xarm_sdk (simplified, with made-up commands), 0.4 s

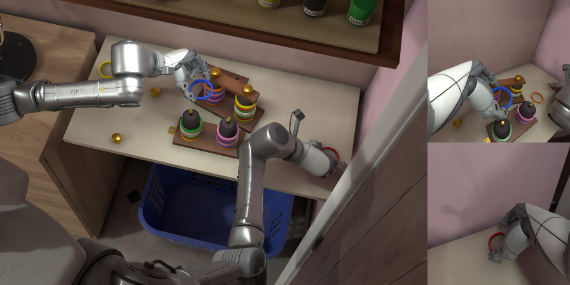R 708 -429 29, 66 -22 -72, -34 -94 -2, 45, tips 12 9 134, 16 93 136, 7 47 80, -11 43 71. L 651 -60 190, -1 -56 -83, -100 -1 2, 38, tips 12 -11 134, 16 -84 136, 7 -47 76, -11 -44 67. Base. Camera 13 -385 1287, 41 18 -89, 44 -90 2
right.set_servo_cartesian([708.4, -429.2, 28.8, -178.1, -43.9, -21.1])
right.set_gripper_position(370)
right.move_thumb(11.7, 8.6, 134.1)
right.move_index(16.4, 92.8, 135.7)
right.move_middle(6.8, 47.2, 80.1)
right.move_ring(-10.7, 43.4, 71.3)
left.set_servo_cartesian([650.9, -60.2, 190.3, 178.6, -33.8, -88.7])
left.set_gripper_position(314)
left.move_thumb(12.0, -10.6, 133.9)
left.move_index(16.3, -83.7, 135.7)
left.move_middle(6.7, -46.7, 76.5)
left.move_ring(-10.7, -44.4, 67.4)
base.move(0.0, 0.0, 0.0)

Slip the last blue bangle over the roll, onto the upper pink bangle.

right.set_servo_cartesian([708.4, -429.8, 28.3, -178.1, -43.9, -21.1])
right.move_thumb(11.7, 8.1, 134.1)
right.move_index(16.4, 93.0, 135.7)
right.move_middle(6.8, 47.2, 79.5)
right.move_ring(-10.7, 43.4, 71.4)
left.set_servo_cartesian([630.2, -142.9, 171.8, 178.7, -34.1, -102.2])
left.set_gripper_position(288)
left.move_thumb(11.9, -12.7, 133.9)
left.move_index(16.4, -81.2, 135.6)
left.move_middle(6.6, -46.6, 77.2)
left.move_ring(-10.7, -44.4, 67.3)
base.move(0.0, 0.1, 0.0)
